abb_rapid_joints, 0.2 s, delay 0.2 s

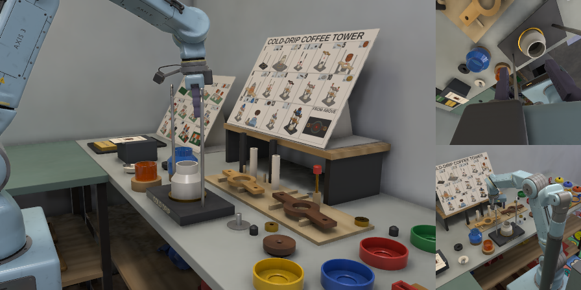R joints -3 19 3 97 -23 71 14, 545 31 1026, 7 -4 -100, -46 -89 0, 56. Torso joints 441. Camera 115 -840 1146, 48 85 -21, 87 -49 0
MoveAbsJ [-2.6,18.5,2.6,97.4,-23.4,71.0,14.3], vmax, fine, tool0;
g_MoveTo 55.9;
Set_torso [440.9];

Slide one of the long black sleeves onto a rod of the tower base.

MoveAbsJ [-16.5,26.0,-2.6,93.7,-33.4,53.9,41.7], vmax, fine, tool0;
